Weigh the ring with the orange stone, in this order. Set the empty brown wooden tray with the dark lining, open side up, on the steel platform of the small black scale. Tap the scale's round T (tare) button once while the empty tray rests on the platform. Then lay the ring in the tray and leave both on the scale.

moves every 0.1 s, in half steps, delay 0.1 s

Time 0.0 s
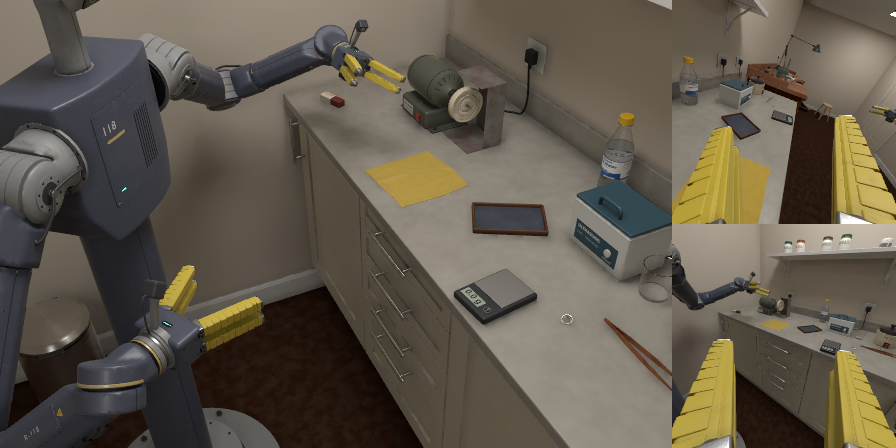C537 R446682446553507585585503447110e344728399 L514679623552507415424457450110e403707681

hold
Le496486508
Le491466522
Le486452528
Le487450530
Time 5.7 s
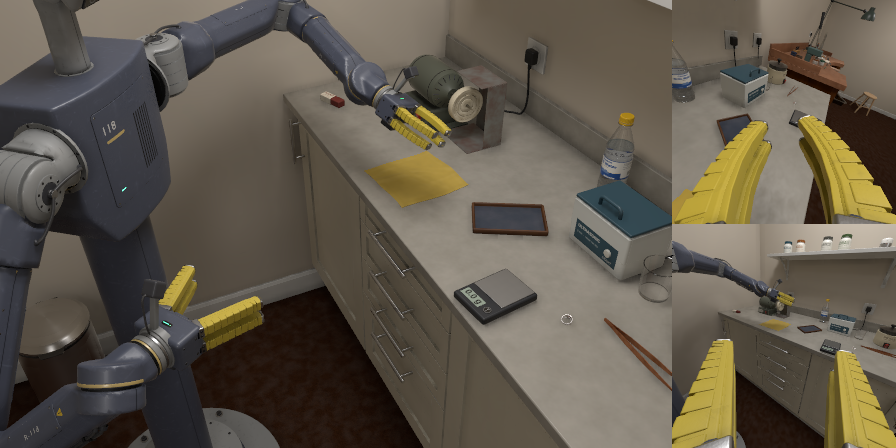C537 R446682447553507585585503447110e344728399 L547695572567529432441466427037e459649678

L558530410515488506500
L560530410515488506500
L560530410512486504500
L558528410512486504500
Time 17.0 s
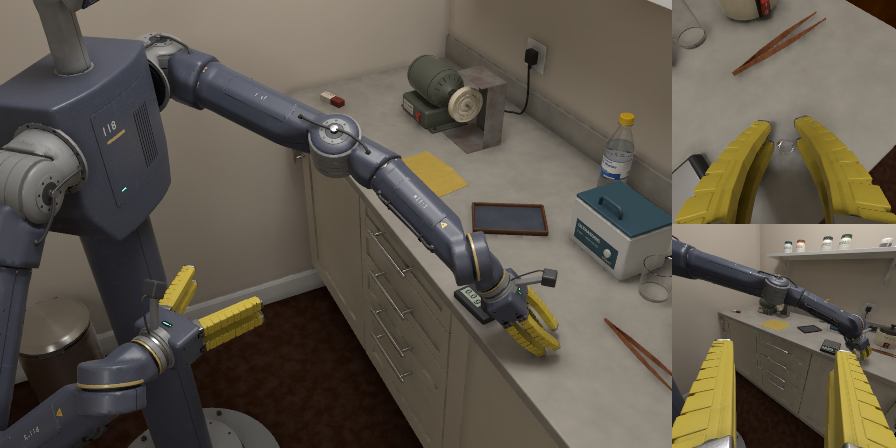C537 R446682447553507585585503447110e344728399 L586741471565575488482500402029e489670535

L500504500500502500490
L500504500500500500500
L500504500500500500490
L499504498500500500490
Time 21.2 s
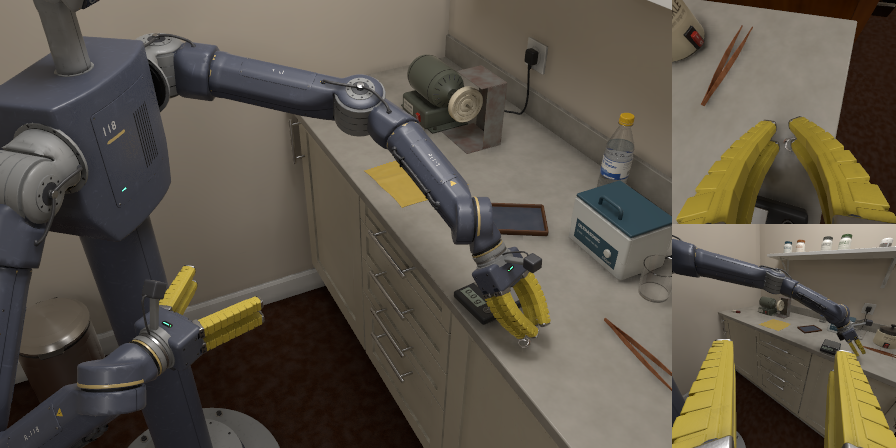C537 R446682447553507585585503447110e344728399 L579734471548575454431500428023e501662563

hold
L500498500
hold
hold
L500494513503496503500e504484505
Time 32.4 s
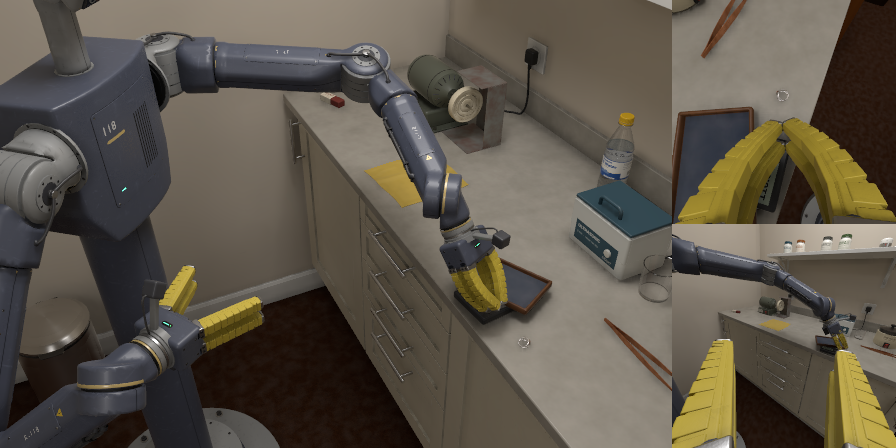C537 R446682447553507585585503447110e344728399 L563732485540581457435491424000e505654583

hold
L500512500
L500524500
L500528500
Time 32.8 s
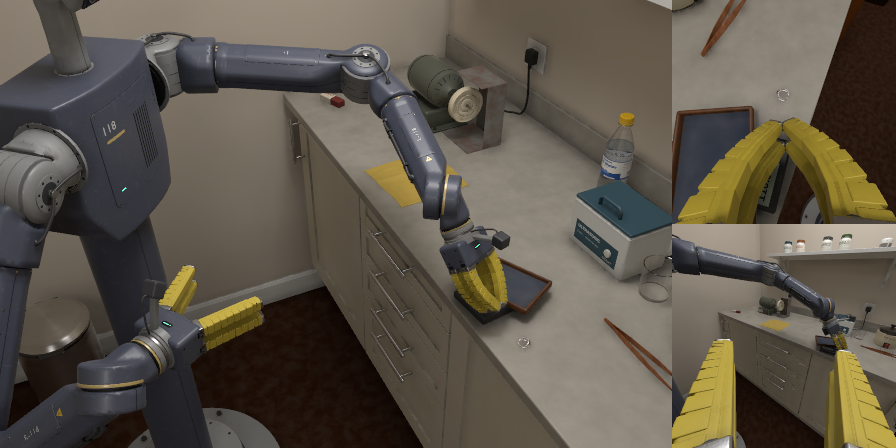C537 R446682447553507585585503447110e344728399 L563735485540581457435491424000e504656583

L500520500
L500510500
hold
L500498500
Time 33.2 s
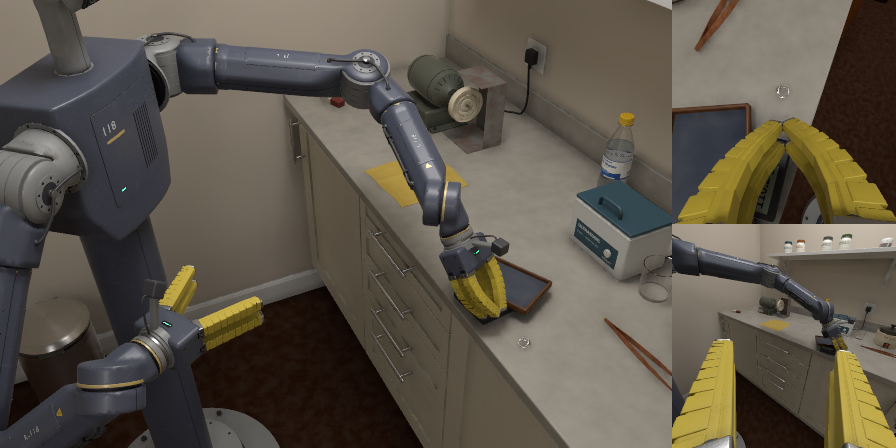C537 R446682447553507585585503447110e344728399 L563737485540581457435491424000e504657583

L500490500
L500490500
hold
hold
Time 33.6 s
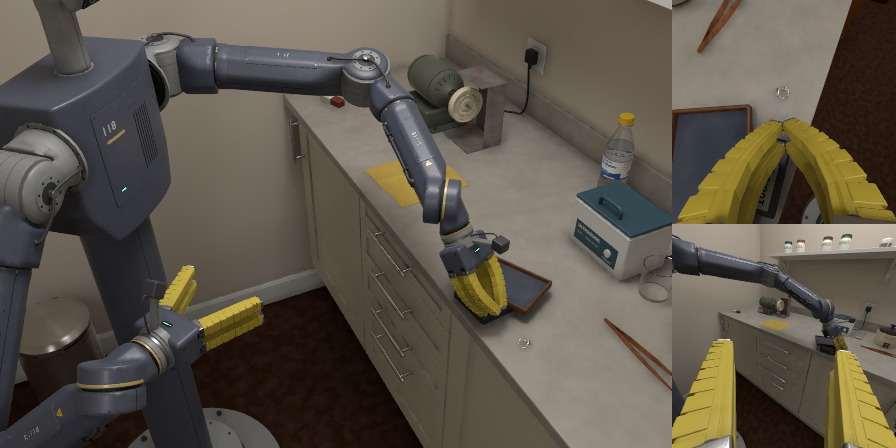C537 R446682446553507585585503447110e344728399 L563736485540581457435491424000e504657583

R514504504499502503460 L499478503
R532510506496504506460 L496458508
R554516511492508509460 L488444521e502452531
R572522513491510511500 L479444537499500498500
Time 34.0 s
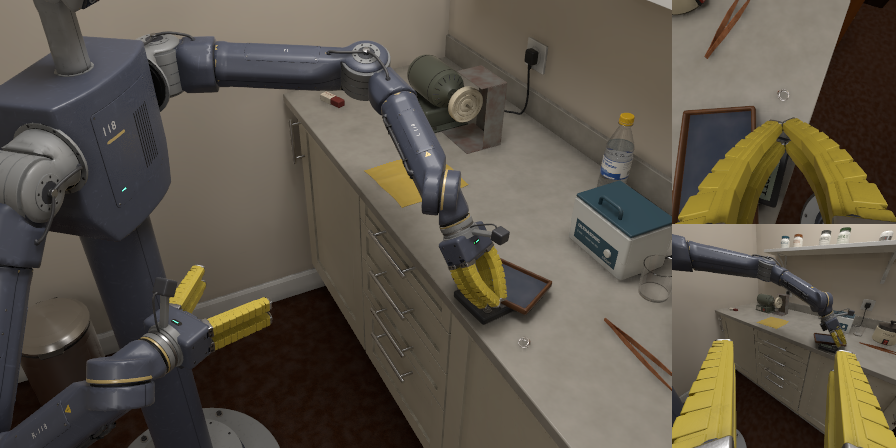C537 R452685448555512583583505444103e349726397 L561728487540581457436491424000e505651587

R586526517490512514460 L466454562
R596528520488514515460e584490486 L455470579501498497500
R602530520486516515460e592492492 L449478587501498497500
R601530518487516517467e594490497 L448480590501500497500
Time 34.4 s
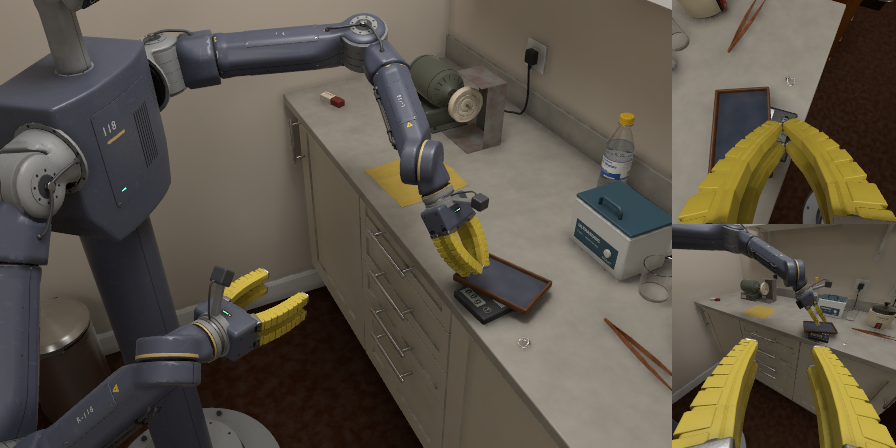C537 R473691452560524576577509437051e367724394 L552720502543579457436493423000e503643605

R601530518487516517500 L449480591501500497500
R602530520487516517500 L448480590501500497500
R602530520489516517500 L448480590501500497500
R600530521489516517500 L449482591501498497500
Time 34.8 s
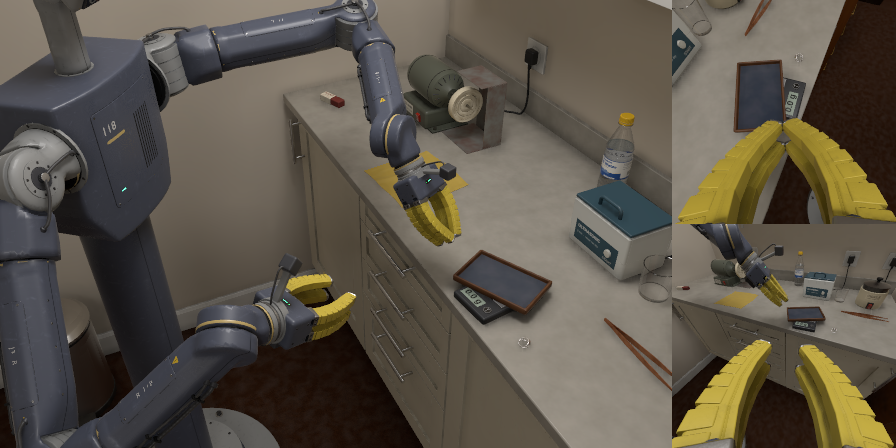C537 R494697456564538567568512428033e388721395 L541715522546578458436496423000e498640626

R600530521487516517500 L449480591501498497500
R601530518486516515500e600482531 L448480590501500497500
R602530520486516515500e597480537 L448482590501500497500
R600530521487516517500e596474539 L449482587501500497500
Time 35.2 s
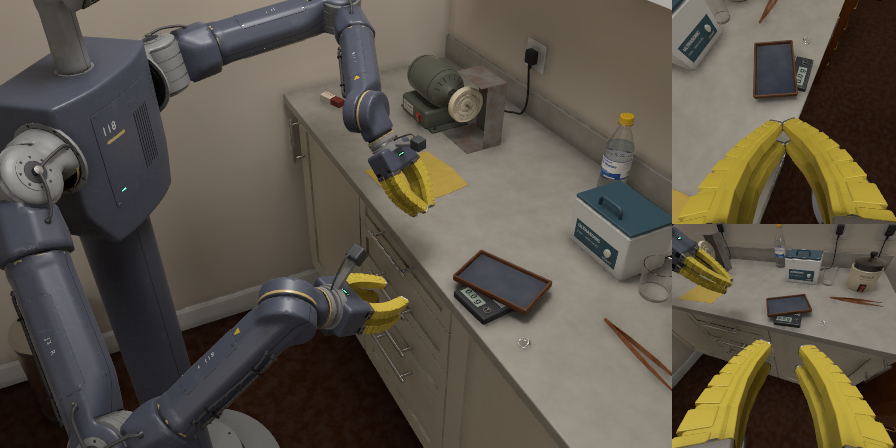C537 R516704461565552556559513420033e408717401 L530711541548577458437498422000e488639647

R600530521487516517500e595470542 L456482581503500497500
R600530521487514517500e592466547 L461486571501498497500
R602530520487514517500 L471490552
R600530521487516517500 L482494534
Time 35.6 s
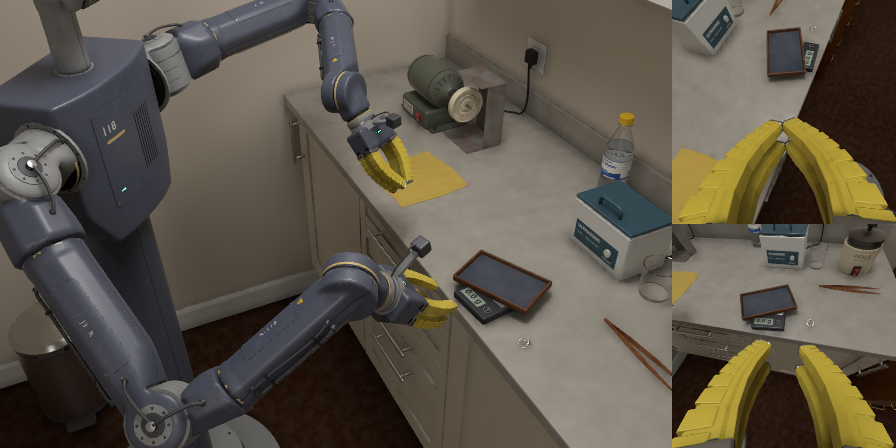C537 R538710465562564544549512414033e429710411 L521707556550576459438499422000e476639662

R600532521486516515500e586442549 L491496516502500499500
R598530521486516515500e585428545
R586526517488516515500e578422543
R573524515488514515500e568424544
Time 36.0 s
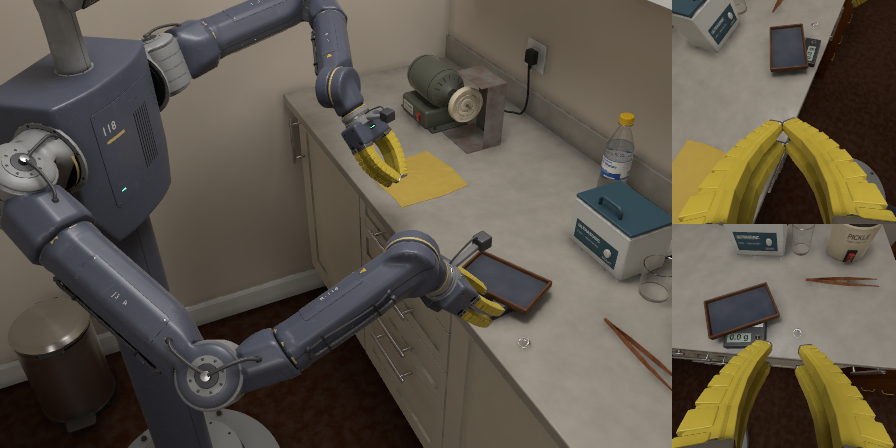C537 R559717469558575531538509408033e447695421 L520707558551576460438500422000e474639664

R554520509490512514500e555442543
R541518507491512511500e541454541
R543530509492510507500e537464547
R553542512493508504500
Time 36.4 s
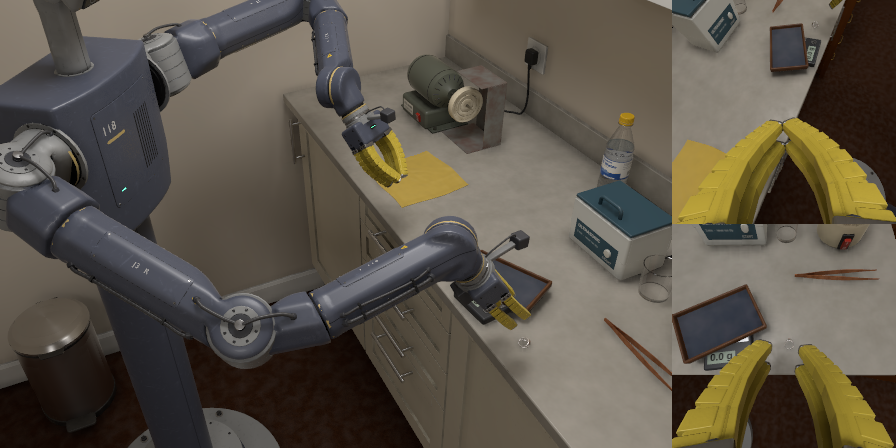C537 R569722471553582522530506405033e457684430 L520707558551576460438500422000e475639664

R553556512493510504500
R544562512491512503500e534484579
R530552507491510503500e523486562 L500500500
R518534502494508502500
